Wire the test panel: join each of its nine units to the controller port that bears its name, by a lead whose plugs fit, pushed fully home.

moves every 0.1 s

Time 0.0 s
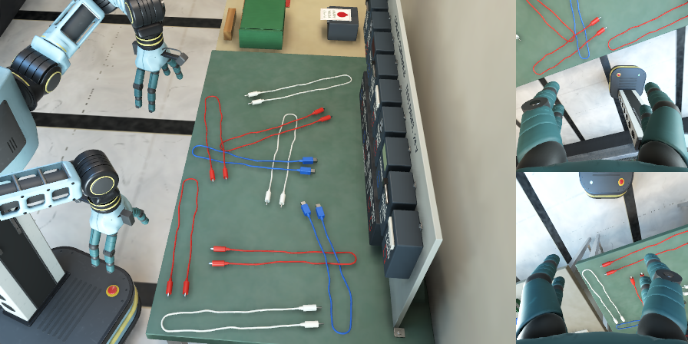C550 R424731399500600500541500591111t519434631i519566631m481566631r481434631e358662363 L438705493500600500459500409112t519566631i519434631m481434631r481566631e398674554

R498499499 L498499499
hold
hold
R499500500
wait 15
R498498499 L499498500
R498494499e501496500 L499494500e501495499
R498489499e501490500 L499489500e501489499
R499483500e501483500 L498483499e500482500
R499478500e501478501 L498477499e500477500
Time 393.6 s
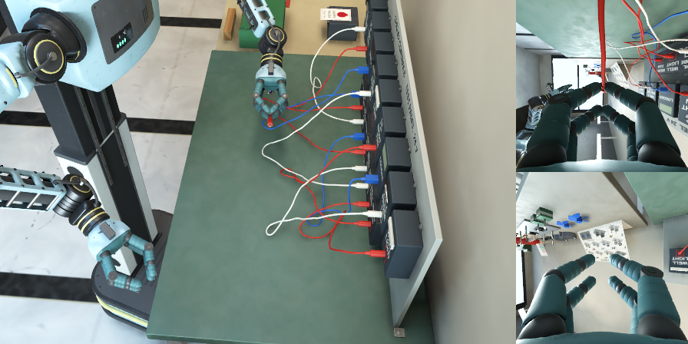C550 R442721371568537437568500573018t519483631i519517631m481517631r481483631e367640378 L507729497500533406600500500002t519511630i519492630m481494630r481506630e470673604

L525493495498464500500
L525492495500464500500
L525491494503464501500
L526491493505464502500
L527491493506464504500
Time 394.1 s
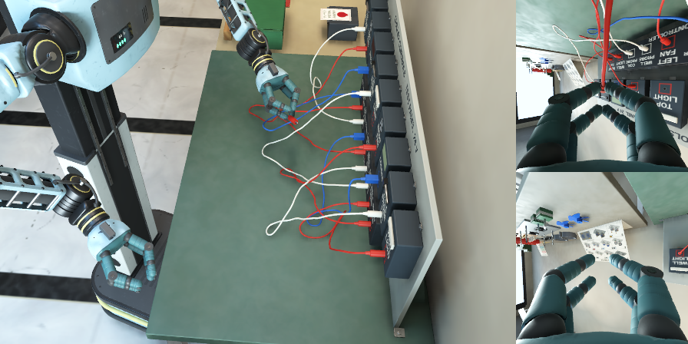C550 R442721371568537437568500573018t519483631i519517631m481517631r481483631e367640378 L520726494548534419586500551002t519511630i519492630m481494630r481506630e462681603

L527491492506464505500
L526491492505464505500
L526491492505464506500
L527491492504465507500
L530491492504465507500
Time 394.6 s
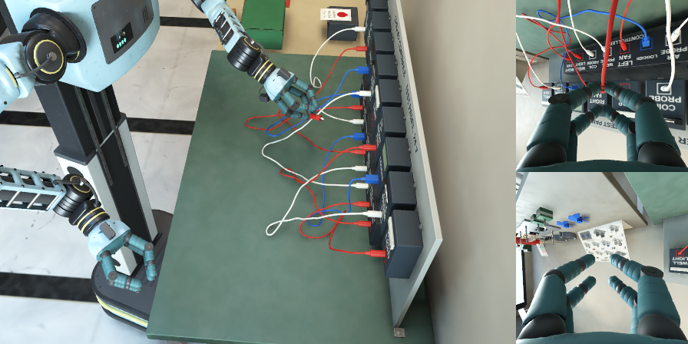C550 R442721371568537437569500573018t519483631i519517631m481517631r481483631e367640378 L533722491578545457548500588002t519511630i519492630m481494630r481506630e460698586

L536493492503466507500
L542495491502469507500
L545498492501478505500
L544501494501487503500
L536503497
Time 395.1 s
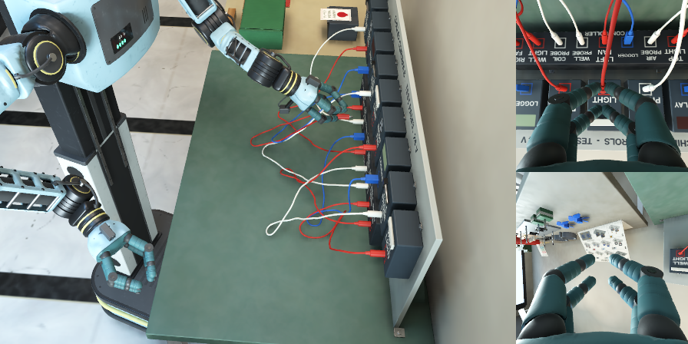C550 R442721370568538437569499573018t519483631i519517631m481517631r481483631e367640378 L551721488585553491511500599002t519510630i519492630m481494630r481506630e467706559

L527503499
L516502500
L508501500
Lt500497499i500505498m500505498r500495498
Lt500498500i500503499m500502500r500498500
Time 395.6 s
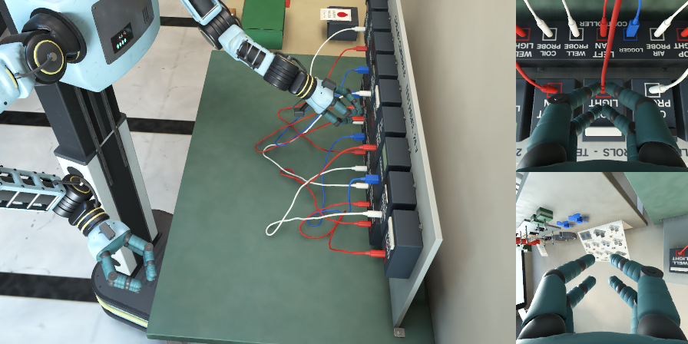C550 R442721370568537437569500573018t519483631i519517631m481517631r481483631e367640378 L559722488585553493509499600002t519511630i519492630m481494630r481506630e471704555

hold
hold
Lm500503499r500497499
hold
hold
L502500502499500501500
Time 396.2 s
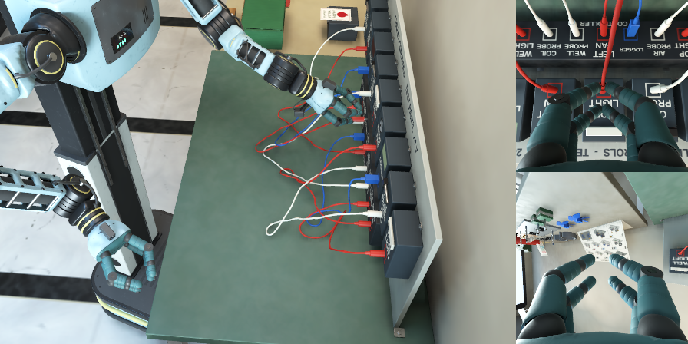C550 R442721370568537437568499573018t519483631i519517631m481517631r481483631e367640378 L559722487585553492509499600003t519511631i519491630m481494630r481507630e471704555

L505500503499500503500
L507500503499499504500
L507500503500499504500
hold
L502499502
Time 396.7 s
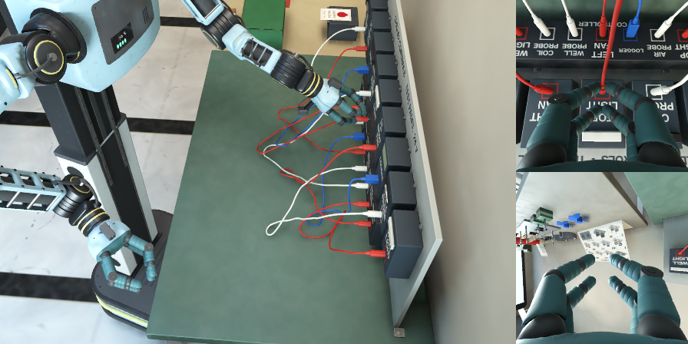C550 R442721370568537437568500573018t519483631i519517631m481517631r481483631e367640378 L562723488582557493508500600003t519511631i519491630m481494630r481507630e473704554

hold
hold
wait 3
L501499501500500502500
L502499501500500504500
L504499501500500504500
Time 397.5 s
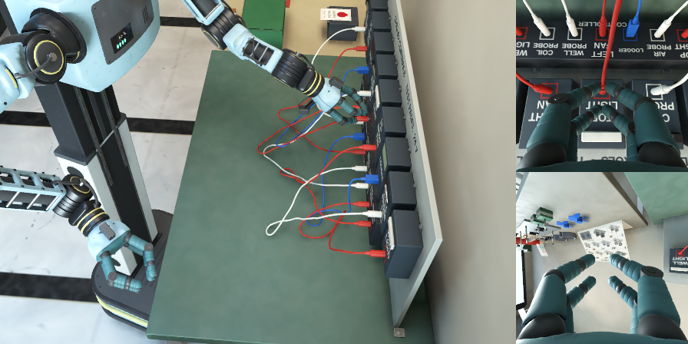C550 R442721370568537437568500573018t519483631i519517631m481517631r481483631e367640378 L562722488581558493508500600003t519511631i519491630m481494630r481507630e474703554

L505500501
hold
Lt500498499i500503499
Lm500504499r500496499
Lt500497501i500501502m500502501r500497501
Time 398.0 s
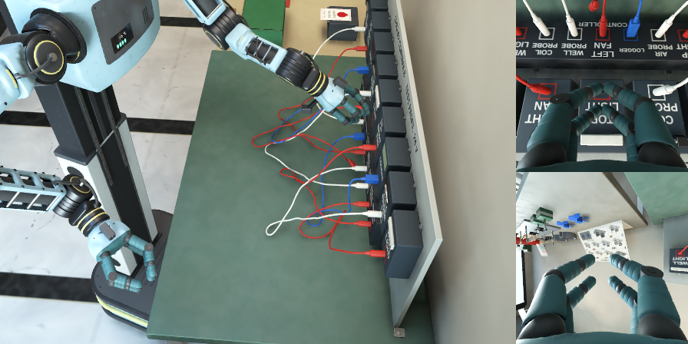C550 R442721370568537437568499573018t519483631i519517631m481517631r481483631e367640378 L563723488580560493508500600000t519509630i519494629m481494630r481507630e475703553

Li500501502
Li500502501
Lt500498499i500502499m500505498r500496498
Lt500494497i500508496m500510495r500490495
Lt500496498i500506497m500508496r500492496
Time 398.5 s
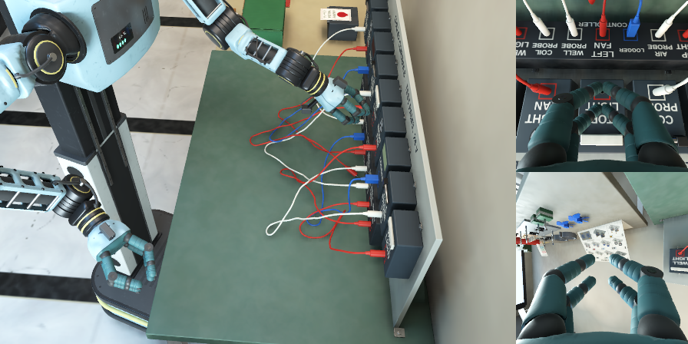C550 R442721370568537437568500573018t519483631i519517631m481517631r481483631e367640378 L563723488580560493508500600000t519507631i519494631m481494632r481506632e475703553

L492500503500501500500t500499499i500503499m500504498r500496498
L484502504t500504500i500496500m500497499r500503499
L472504507500503501500t500507500i500491500m500492499r500508499
L462508509500504502500t500507500m500492500r500508500
L455515514500508504500m500494500
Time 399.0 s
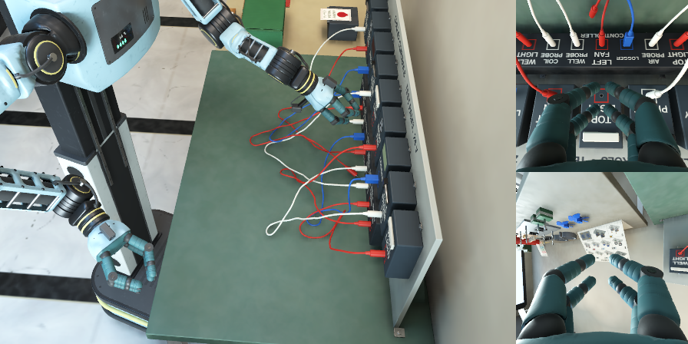C550 R442721370568537437568499573018t519483631i519517631m481517631r481483631e367640378 L555724489579561491511500599008t519513631i519488631m481489631r481511631e471704558

L451525518501511505500
L454533522502513506500
L458537524502514507500
L465536522502514508500
L471532520501512507500
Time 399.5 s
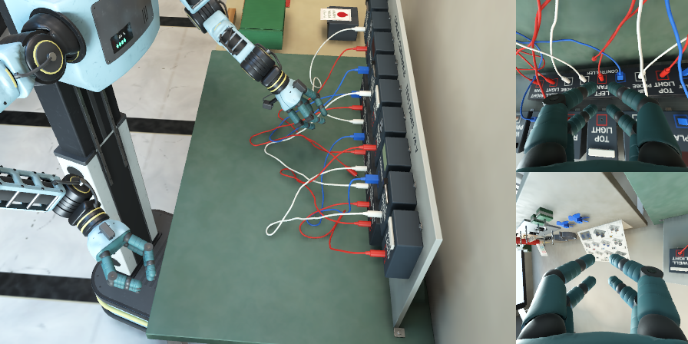C550 R442721370568537437568500573018t519483631i519517631m481517631r481483631e367640378 L536737498570568479529500596013t519515631i519485631m481486631r481514631e460703576

L478525515501509505500
L484517511501507504500
L490510507
L494506504
hold
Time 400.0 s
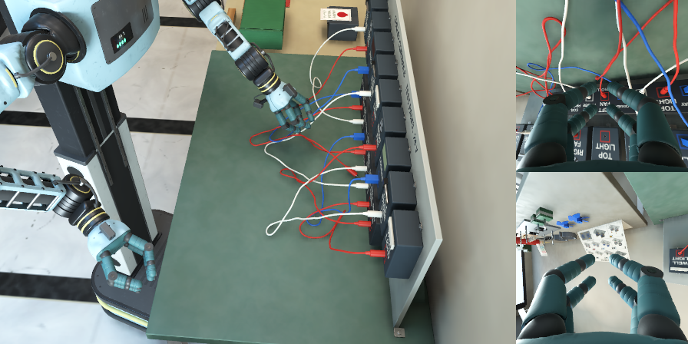C550 R442721370568537437568500573018t519483631i519517631m481517631r481483631e367640378 L530745502564572473539500592013t519515631i519485631m481486631r481514631e457700584

hold
hold
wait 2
L506502499500500499500t500503500i500497500m500497500r500503500
L512506496499500498500
L520510493499499497500
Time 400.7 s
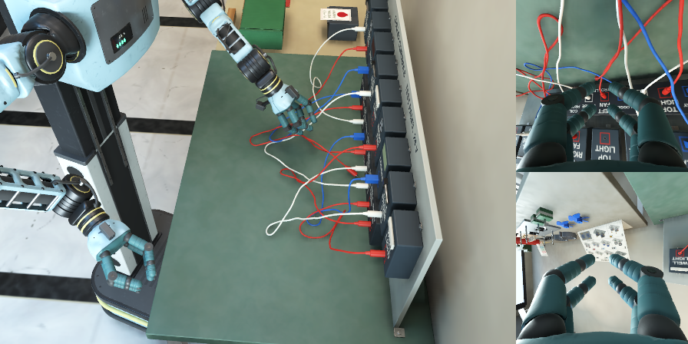C550 R442721371568537437568500573018t519483631i519517631m481517631r481483631e367640378 L532747501565571473538500592018t519517631i519483631m481484631r481516631e458701583

L525514491498498496500
L526517491499498496500
L524520493499498496500
L519521497
L513521500
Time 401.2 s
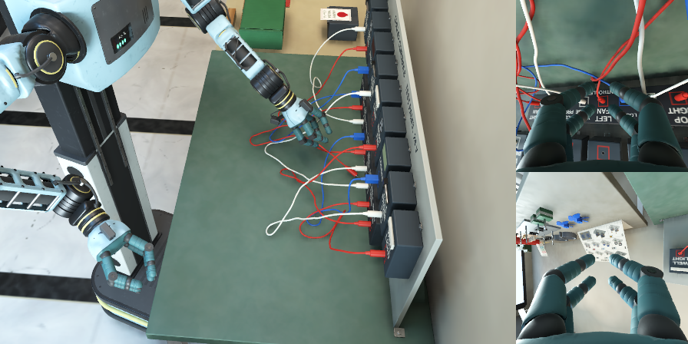C550 R442721370568537437568500573018t519483631i519517631m481517631r481483631e367640378 L543755498569567474536499593019t519518631i519483631m481483631r481517631e461704574

L508517501
L505513501
L502507501
L501504502
L500501501
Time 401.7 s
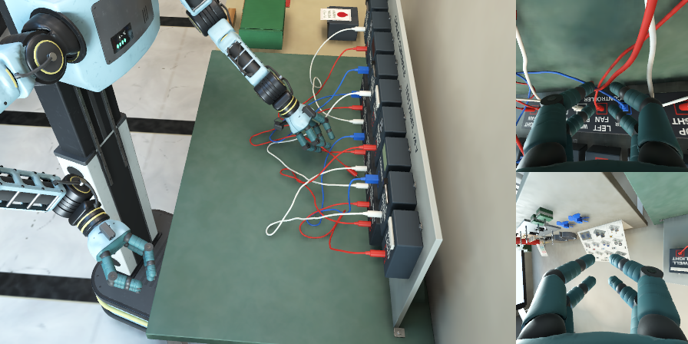C550 R442721370568537437568500573018t519483631i519517631m481517631r481483631e367640378 L545759498569567474536499593019t519518631i519483631m481483631r481517631e462705572

hold
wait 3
L499499500t500495500i500505500m500505500r500494500
L498498499
hold
Lt500495500i500505500m500505500r500494500
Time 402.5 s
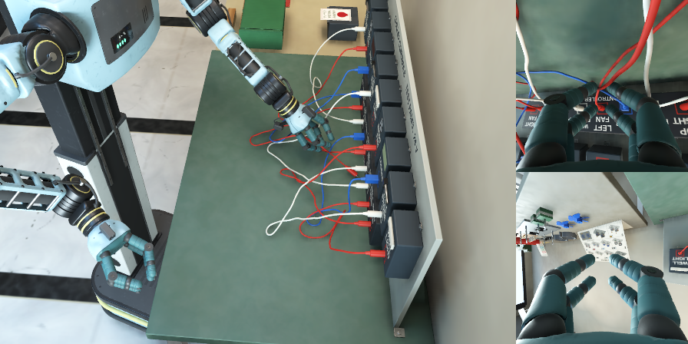C550 R442721370568537437568500573018t519483631i519517631m481517631r481483631e367640378 L545759497569567474536499593010t519513631i519487631m481487631r481512631e462705571

Lt500495500i500505500m500505500r500494500
Lt500495500i500505500m500505500r500494500
Lt500495500i500505500m500505500r500494500
Lt500495500i500505500m500505500r500494500
Lt500495500i500506500m500505500r500494500
